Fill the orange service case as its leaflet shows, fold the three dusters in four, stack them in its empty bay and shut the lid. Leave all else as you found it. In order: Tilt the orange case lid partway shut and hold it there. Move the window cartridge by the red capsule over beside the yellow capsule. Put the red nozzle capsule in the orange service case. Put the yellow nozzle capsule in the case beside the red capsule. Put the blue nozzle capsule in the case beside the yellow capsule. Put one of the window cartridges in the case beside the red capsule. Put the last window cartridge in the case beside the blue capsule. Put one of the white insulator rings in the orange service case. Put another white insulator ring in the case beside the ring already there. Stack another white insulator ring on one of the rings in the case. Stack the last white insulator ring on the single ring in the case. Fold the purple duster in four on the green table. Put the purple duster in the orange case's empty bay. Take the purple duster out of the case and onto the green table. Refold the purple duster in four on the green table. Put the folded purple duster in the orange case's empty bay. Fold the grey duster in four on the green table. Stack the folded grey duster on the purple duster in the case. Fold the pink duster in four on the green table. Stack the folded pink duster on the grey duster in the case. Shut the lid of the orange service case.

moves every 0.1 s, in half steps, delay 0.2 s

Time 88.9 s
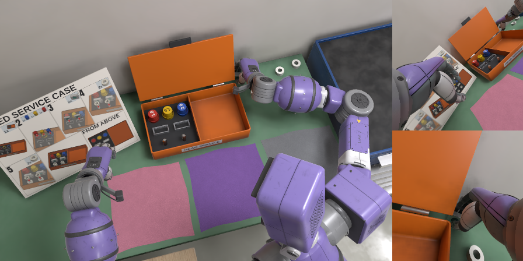C566 R537816446474593525501474597019t515530624i524564625m506564625r490540566e623787395 L438773346500598517498517402037t515480624i521427626m504427625r488427621e454761250

Rt500502500m500494500
Rt500503499i499498499m500498499
Rt501509497i499496498m499497498r500500499
Rt501515495i498494498m499496497r500500497
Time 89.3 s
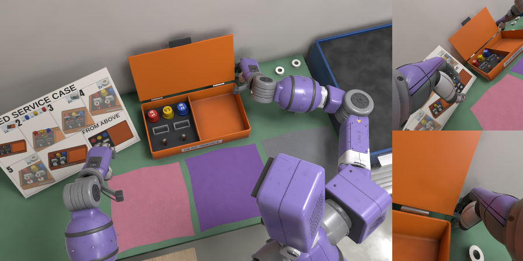C566 R537815446474593525501474597013t515531625i524560626m507559626r490540566e623787395 L438773346500598517498517402037t515480624i521427626m504427625r488427621e454761250

Rt501516495i499493498m499494497
Rr500500497
Rt502514496m500493497r500500497
hold
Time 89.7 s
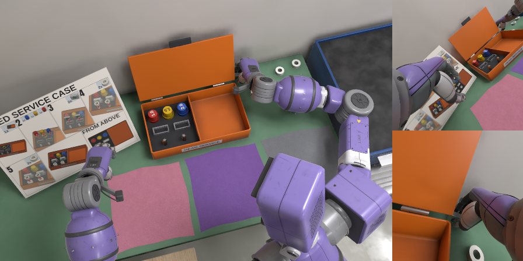C566 R537816446474593525501474597012t515533624i524560626m506559625r490540563e623787395 L438773346500598517498517402037t515480624i521427626m504427625r488427621e454761250

Rr500500497
R501494502
R503484500r500501497
R510466500e506478501
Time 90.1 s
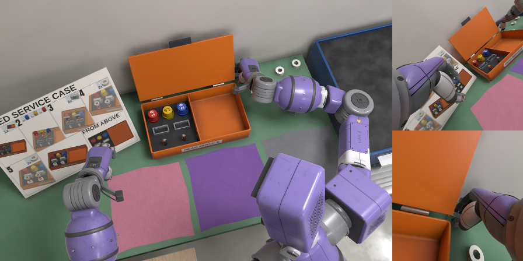C566 R537816446474593525501474597012t515533624i524560626m506559625r490540559e623787395 L438773346500598517498517402037t515480624i521427626m504427625r488427621e454761250

R522448499
R529440492r500501499
R531444478
R527454462
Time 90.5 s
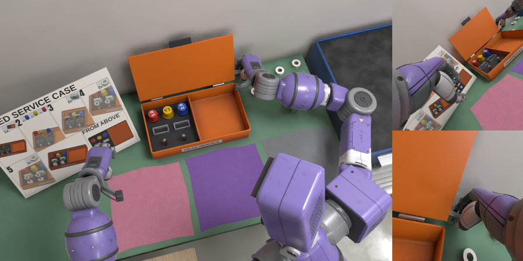C566 R541806445474593525501474597012t515533624i524560626m506559625r490542557e626782395 L438773346500598517498517402037t515480624i521427626m504427625r488427621e454761250

R522462448r499501499
R519468440
R515472438
R502476437499498498500
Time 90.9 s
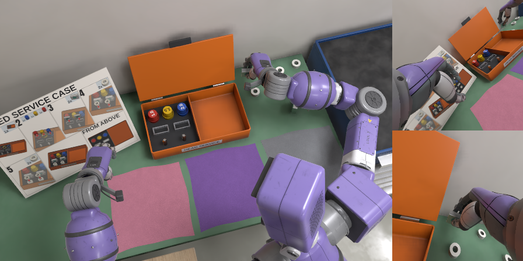C566 R545797435474593526501474596012t515533624i524560626m506559625r489543556e631779394 L438773346500598517498517402037t515480624i521427626m504427625r488427621e454761250

R483480438499496498500
R465486444500494500500e464488511
R451492451500492500500
R444494459500490500500
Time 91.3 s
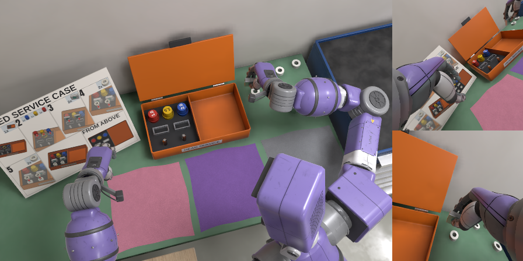C566 R543793422474593525499474596012t515533624i524560626m506559625r489543556e628777395 L438773346500598517498517402037t515480624i521427626m504427625r488427621e454761250

R440496464497490500500
R438498468497490500500
R435498467500490500500
R436500469500492500500e440494506
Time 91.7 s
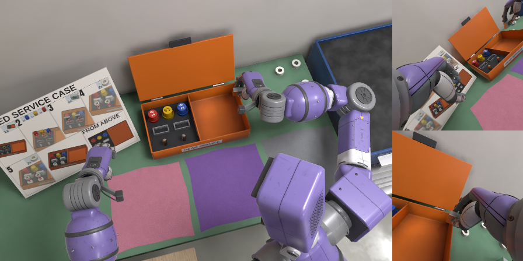C566 R532792415472593523493475596012t515533624i524560626m506559625r489543556e616777397 L438773346500598517498517402037t515480624i521427626m504427625r488427621e454761250

R436500469500490500500e441494503
R436498469501490502500e444494500
R436498469501490502500
R436498472500492500500
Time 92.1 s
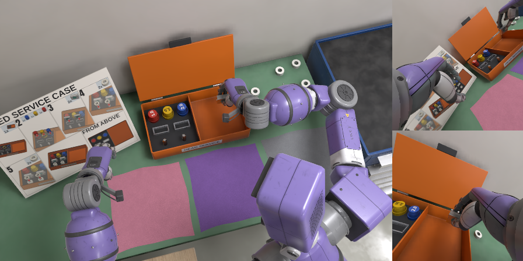C566 R518792409471593521486474596011t515533624i524560626m506559625r489543556e603776398 L438773346500598517498517402037t515480624i521427626m504427625r488427621e454761250

R436502472500492500500
R436502472500492500500
R436502472500494500500
R435500475501496502500e444494486
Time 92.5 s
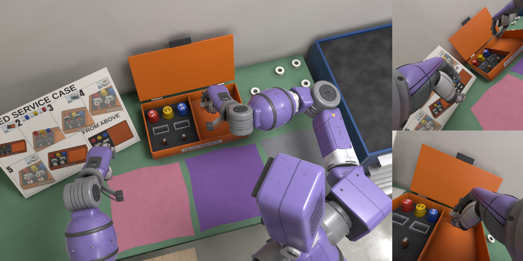C566 R503792402470593519480474594011t515533624i524560626m506559625r489543556e590776397 L438773346500598517498517402037t515480624i521427626m504427625r488427621e454761250

R433502479501496502500e440490481
R433502481e445492480
R430502481
R431504482
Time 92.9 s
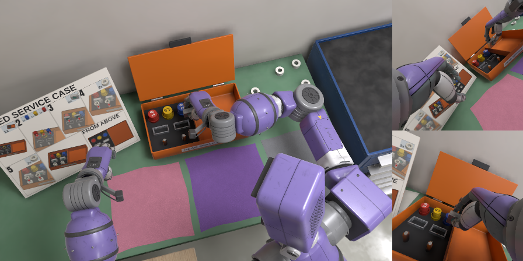C566 R489792397469593518477474594011t515533624i524560626m506559625r489543556e577775393 L438773346500598517498517402037t515480624i521427626m504427625r488427621e454761250

R431508482
R437516483
R442528484
R460544489e473516482
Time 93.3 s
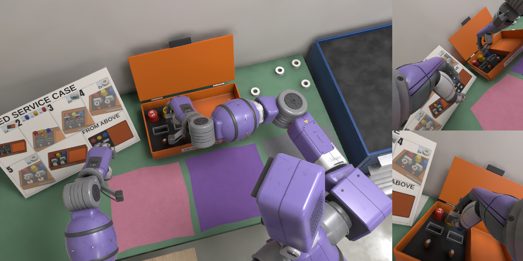C566 R476794394469593518477474594011t515533624i524560626m506559625r489543556e564775387 L438773346500598517498517402037t515480624i521427626m504427625r488427621e454761250

R479560495e490524493
R494552499
R500528500
hold
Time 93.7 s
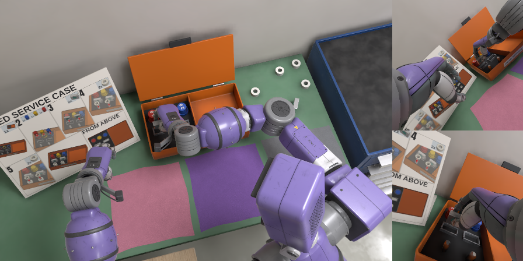C566 R469804392469593518477474594011t515533624i524560626m506559625r489543556e560779384 L438773346500598517498517402037t515480624i521427626m504427625r488427621e454761250

hold
hold
R500500503493500500500t501514495i498492497m500494497
R499504506487500499500
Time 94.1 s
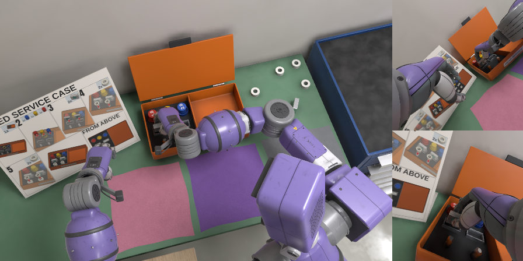C566 R469806392469593518477474594011t515533624i524560626m506559625r489543556e560780384 L438773346500598517498517402037t515480624i521427626m504427625r488427621e454761250

R499506508484500499500
R499504506487500499500
R500502503492500499500
hold
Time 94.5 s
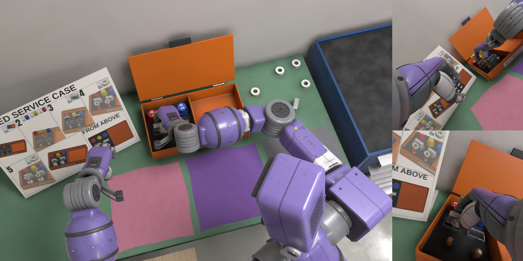C566 R468807393469595509477483596011t515533624i524559625m507559625r489543556e561781384 L438773346500598517498517402037t515480624i521427626m504427625r488427621e454761250

hold
hold
R500502500
R498506501
R498510501
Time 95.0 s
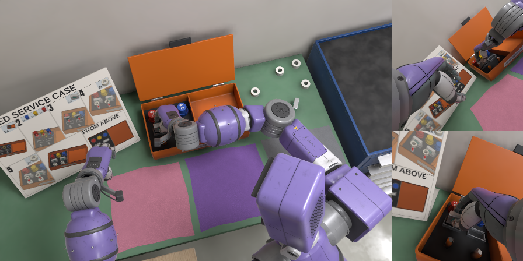C566 R468807393470595508477485596011t514533624i524559625m507559625r489543556e561781384 L438773346500598517498517402037t515480624i521427626m504427625r488427621e454761250

R500510500
R502510499
R501510502
R500508500
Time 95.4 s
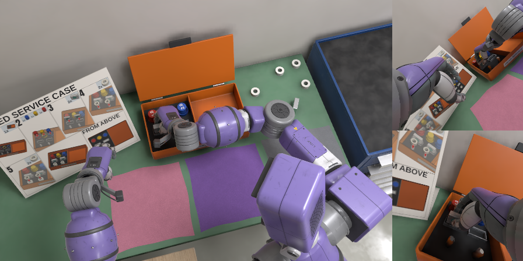C566 R468809393470595508477485596011t515532624i523559625m507559625r489543556e561782384 L438773346500598517498517402037t515480624i521427626m504427625r488427621e454761250

R500508500
hold
hold
hold
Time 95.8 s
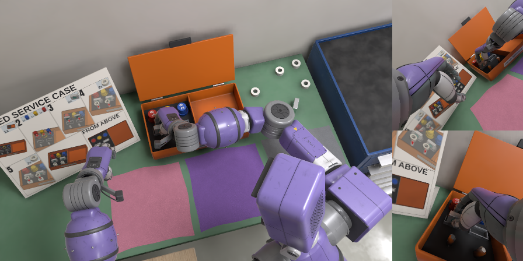C566 R468810393470595508477485596011t515533624i524559625m507559625r489543556e561783384 L438773346500598517498517402037t515480624i521427626m504427625r488427621e454761250

Rt501507498i500497499m500497499
Rt500499500i500499500m500499500
Ri500501500m500501500
Rt500499500i500502500m500502500
Rt500498500i500502500m500503500
Rt500497500i500503500m500503500
hold
Rt500499500i500503500m500503500r500499504
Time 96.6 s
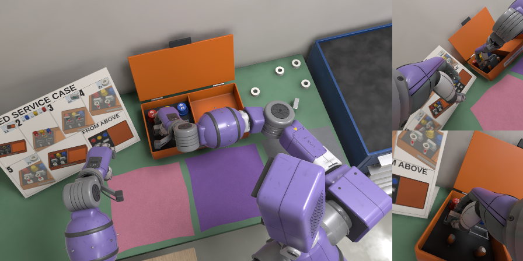C566 R468811393470595508477485596017t515530624i524562625m507562625r489543556e561783384 L438773346500598517498517402037t515480624i521427626m504427625r488427621e454761250

Rr500499505
Rr501499505
Rr501499505
Rr500499505
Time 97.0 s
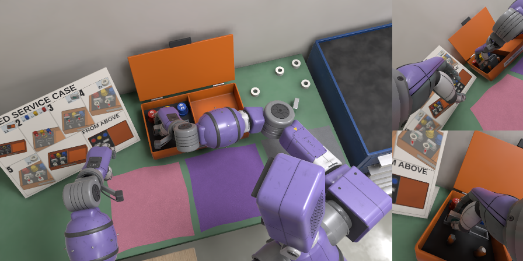C566 R468811393470595508477485596022t515528624i524565625m507565625r490542560e561783384 L438773346500598517498517402037t515480624i521427626m504427625r488427621e454761250

Rr500499504
hold
hold
R500490500
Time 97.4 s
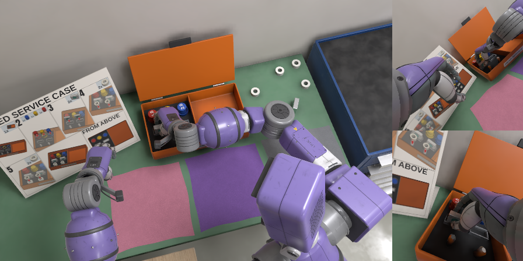C566 R468811393470595508477485596022t515528624i524565625m507565625r490541565e561783384 L438773346500598517498517402037t515480624i521427626m504427625r488427621e454761250

R500480500
R500472500
R501472502
R501480502
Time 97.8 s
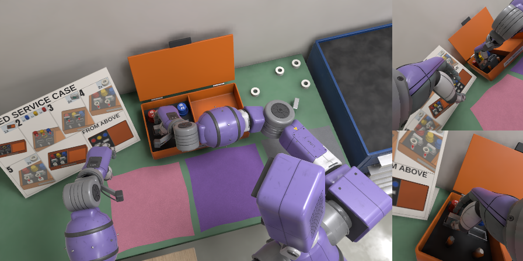C566 R468807393470595508477485596022t515528624i524565625m507565625r490540565e561781384 L438773346500598517498517402037t515480624i521427626m504427625r488427621e454761250

hold
hold
hold
R517468503t500495500i500505500m499505500e511478509
R536440509500498500500e528468519
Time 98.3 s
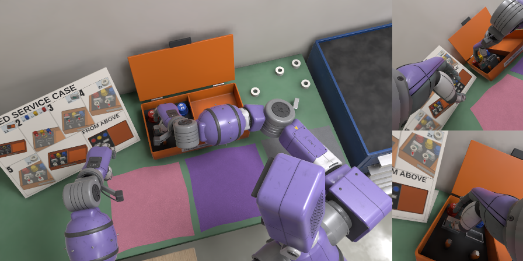C566 R468804393470595508477485596022t515528624i524565625m507565625r490540565e560780384 L438773346500598517498517402037t515480624i521427626m504427625r488427621e454761250

R559442514500490497500e552474532
R574464518503482493500i500502500e575486540
R581480521504478492500
R584488522504476492500
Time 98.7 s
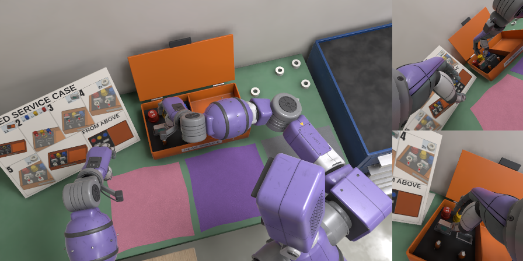C566 R477795395470595507472484595031t515523624i524570625m506570625r490540565e571775390 L438773346500598517498517402037t515480624i521427626m504427625r488427621e454761250

R583496520503474493500
R580498519501474492500
R583498520503474490500
R583498520503474490500e594498512
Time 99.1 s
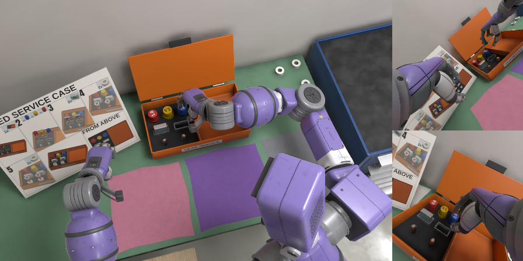C566 R495792399474596505455483588032t514523624i524570625m506570625r490540565e590776397 L438773346500598517498518402037t515480624i521427626m504427625r488427621e454761250

R583498520504474492500e597496505
R583498520503474493500
R582498518503474493500
R584502519501474492500
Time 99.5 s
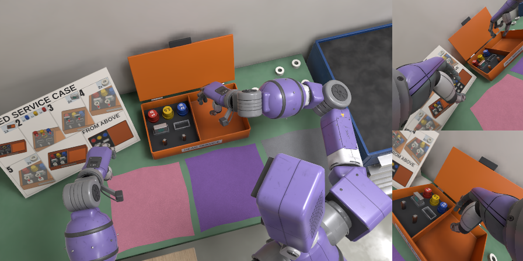C566 R513792403479598504438483577032t515523624i524570625m506570625r490540565e610776398 L438773346500598518498518402037t515480624i521427626m504427625r488427621e454760249

R586500518501476492500
R586502518503476493500
R588502516504476495500
R589504515503476493500
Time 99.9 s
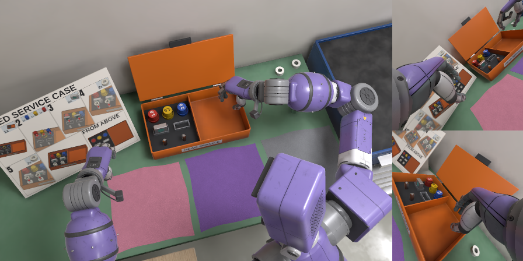C566 R531792407483599502425486564032t515523624i524570625m506570625r490540565e630777394 L438773346500598517498517402037t515480624i521427626m504427625r488427621e454761249

R585504513501476494500
R587506512501476494500
R588504514502478496500
R588504514502478496500
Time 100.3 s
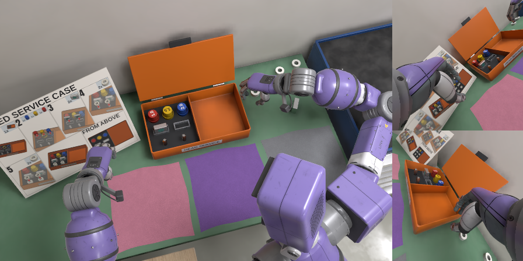C566 R549793409487599502414487549032t515523624i524570625m506570625r490540565e648776385 L438773346500598517498518402037t515480624i521427626m504427625r488427621e454761249

R587508512502478496500
R585510513504478495500
R584518514503480493500
R581528514501482494500e541490454
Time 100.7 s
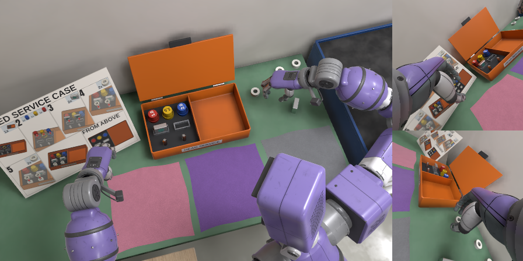C566 R568794412489599502407489535032t515523624i524570625m506570625r490540565e661773374 L438773346500598517498518402037t515480624i521427626m504427625r488427621e454761249

R567550511500488497500e534498459
R549562510e526498464
R527544508
R510518503
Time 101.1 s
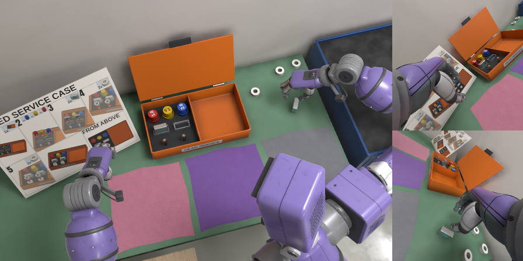C566 R585804415491600502403491524032t515523624i524570625m506570625r490540565e669771365 L438773346500598518498518402037t515480624i521427626m504427625r488427621e454761250

hold
hold
R500510500
R500522500
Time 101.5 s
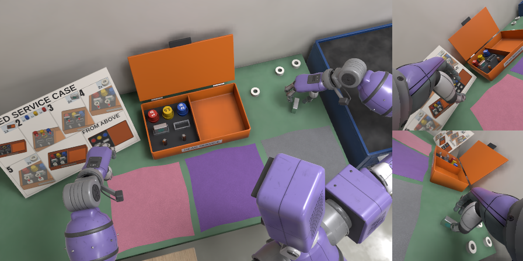C566 R586806415491600502403491524032t515523624i524570625m506570625r490540565e669771364 L438773346500598517498517402037t515480624i521427626m504427625r488427621e454761250

R500528500
R500528500500502500500
R500528500
R500524500
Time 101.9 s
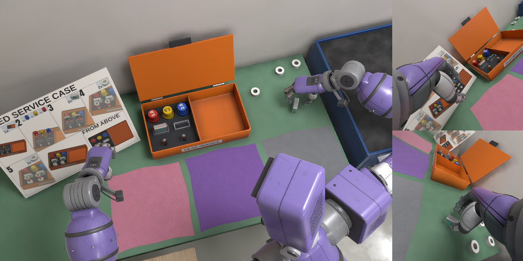C566 R586811415492600502403491524032t515523624i524570625m506570625r490540565e670771363 L438773346500598517498517402037t515480624i521427626m504427625r488427621e454761250

R500514500
hold
hold
hold
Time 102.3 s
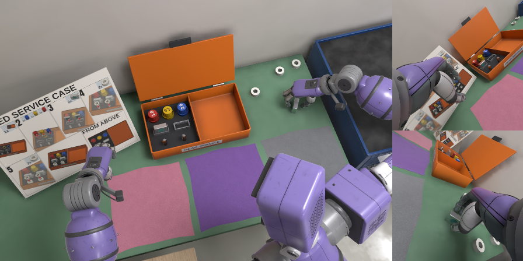C566 R586815415492600502404491525032t515523624i524570625m506570625r490540565e670771363 L438773346500598517498517402037t515480624i521427626m504427625r488427621e454761250

Rt500505500i500495500m500496500
hold
Ri500495500m500496500
Rt500504500i500495500m500495500
Ri500495500
